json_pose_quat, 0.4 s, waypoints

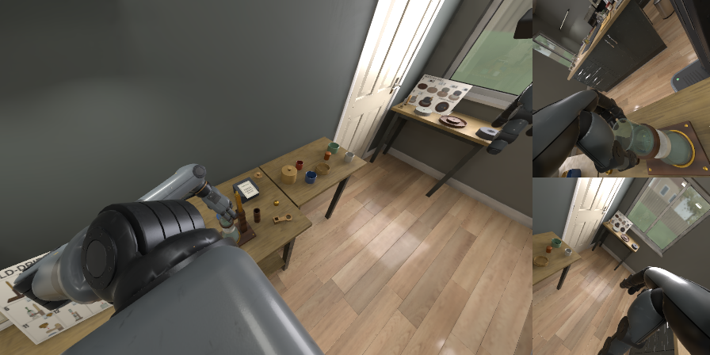R 607 4 1467, 0 0 -100, 100 0 0, 96, tips 17 -13 122, 29 106 123, 6 107 125, -18 107 121. L 227 480 1008, 22 8 -97, -31 95 1, 47, tips 16 -12 124, 26 -77 125, 6 -74 125, -14 -43 57. Base. Head 50 46. Camera 101 62 1642, 45 54 -72, 77 -64 0
{"right": {"position": [0.607, 0.004, 1.467], "rotation": [0.000, 0.707, 0.707, 0.000], "gripper": 0.096, "thumb": [0.017, -0.013, 0.122], "index": [0.029, 0.106, 0.123], "middle": [0.006, 0.107, 0.125], "ring": [-0.018, 0.107, 0.121]}, "left": {"position": [0.227, 0.480, 1.008], "rotation": [0.117, -0.155, 0.981, 0.022], "gripper": 0.047, "thumb": [0.016, -0.012, 0.124], "index": [0.026, -0.077, 0.125], "middle": [0.006, -0.074, 0.125], "ring": [-0.014, -0.043, 0.057]}, "base": [0.000, 0.000, 0.000], "head": [0.877, 0.801]}

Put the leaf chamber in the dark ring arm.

{"right": {"position": [0.606, 0.003, 1.466]}, "left": {"gripper": 0.053, "thumb": [0.016, -0.009, 0.124], "index": [0.026, -0.081, 0.125], "middle": [0.006, -0.079, 0.125], "ring": [-0.013, -0.041, 0.057]}, "head": [0.875, 0.801]}
